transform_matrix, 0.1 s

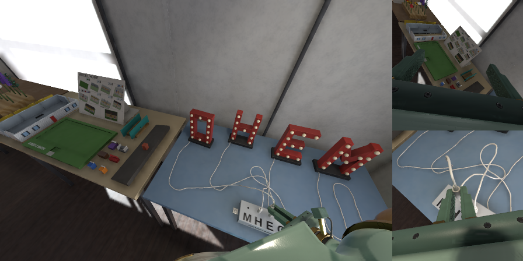R 186 -330 141, 82 13 -56, 15 -99 0, 11. L 363 445 616, 95 10 -29, 18 -96 23, 110. Base. Head -17 44. Camera 108 -24 687, 68 -21 -70, -29 -96 0
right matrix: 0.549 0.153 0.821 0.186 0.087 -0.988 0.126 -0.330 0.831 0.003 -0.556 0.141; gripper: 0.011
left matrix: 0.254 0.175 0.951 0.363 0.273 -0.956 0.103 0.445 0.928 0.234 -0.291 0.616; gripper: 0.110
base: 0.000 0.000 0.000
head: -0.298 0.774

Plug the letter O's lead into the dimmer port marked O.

right matrix: 0.547 0.153 0.823 0.160 0.088 -0.988 0.126 -0.369 0.833 0.003 -0.554 0.134; gripper: 0.000
left matrix: 0.254 0.176 0.951 0.363 0.273 -0.956 0.104 0.445 0.928 0.233 -0.291 0.616
head: -0.296 0.774
